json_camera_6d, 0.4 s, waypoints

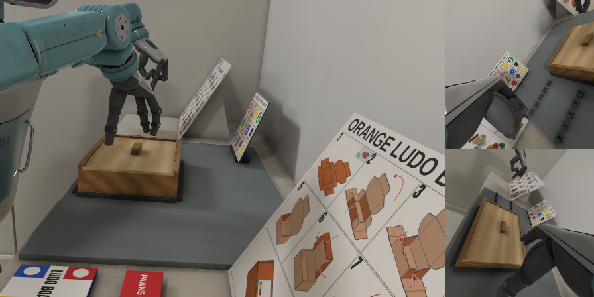R -177 -29 785, -13 95 29, 45 -21 87, 96, tips 15 -12 123, 21 106 124, 4 106 125. L -210 -186 1217, -11 96 26, -96 -17 23, 0, tips 21 -44 80, 18 -48 125, 6 -43 74. Base. Camera 347, 10 -96 -26
{"right": {"position": [-0.177, -0.029, 0.785], "rotation": [-0.886, -0.243, 0.395, 0.445, -0.210, 0.870], "gripper": 0.096, "thumb": [0.015, -0.012, 0.123], "index": [0.021, 0.106, 0.124], "middle": [0.004, 0.106, 0.125]}, "left": {"position": [-0.210, -0.186, 1.217], "rotation": [-0.266, 0.225, -0.937, -0.958, -0.172, 0.230], "gripper": 0.000, "thumb": [0.021, -0.044, 0.080], "index": [0.018, -0.048, 0.125], "middle": [0.006, -0.043, 0.074]}, "base": [0.000, 0.000, 0.000]}

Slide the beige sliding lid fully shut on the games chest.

{"right": {"position": [-0.167, -0.018, 0.660], "rotation": [-0.589, -0.283, 0.757, 0.801, -0.077, 0.594], "gripper": 0.096, "thumb": [0.015, -0.013, 0.123], "index": [0.021, 0.105, 0.124], "middle": [0.004, 0.107, 0.125]}, "left": {"position": [-0.210, -0.186, 1.217], "rotation": [-0.266, 0.226, -0.937, -0.958, -0.172, 0.230], "gripper": 0.000, "thumb": [0.022, -0.044, 0.081], "index": [0.017, -0.048, 0.124], "middle": [0.006, -0.044, 0.075]}, "base": [0.000, 0.000, 0.000]}
